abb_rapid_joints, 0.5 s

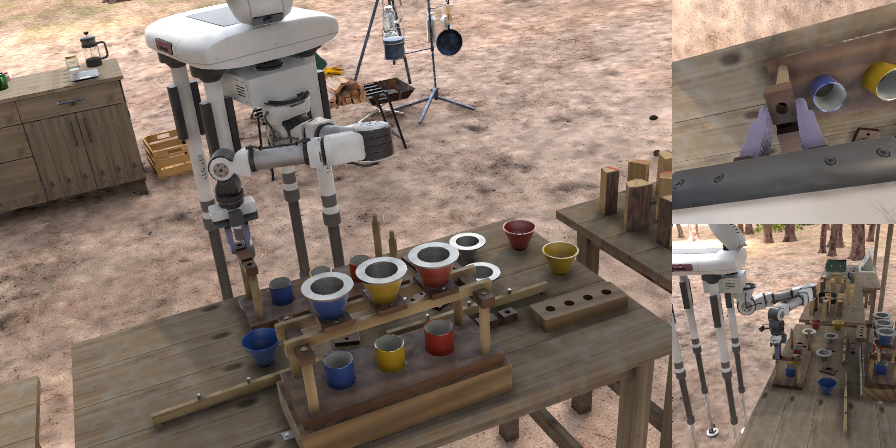R joints -12 98 85 135 -98 -88 68, 427 -280 181, 1 0 -100, 21 98 0, 27. Torso joints 660. Base. Camera 1960 -832 1010, -79 43 -45, 53 84 -12
MoveAbsJ [-12.0,97.5,85.0,135.5,-98.4,-88.2,68.4], vmax, fine, tool0;
g_MoveTo 27.0;
Set_torso [659.9];
Set_base [0.0,0.0,0.0];

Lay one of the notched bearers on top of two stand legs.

MoveAbsJ [-11.9,96.6,86.7,135.7,-96.5,-87.5,68.2], vmax, fine, tool0;
g_MoveTo 17.9;
Set_base [0.0,0.2,0.0];
